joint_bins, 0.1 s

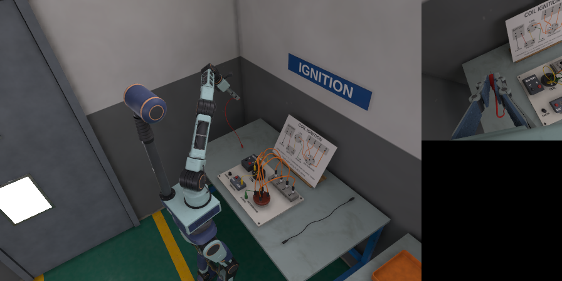R joints -28 43 30 51 -53 79 -106, 634 356 462, 53 -18 -83, -33 -94 0, 11. Torso joints 444. Base. Camera -394 -944 1518, 39 66 -65, 78 -60 -14

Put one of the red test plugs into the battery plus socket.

138 130 133 136 141 125 123 0 128 128 128 128
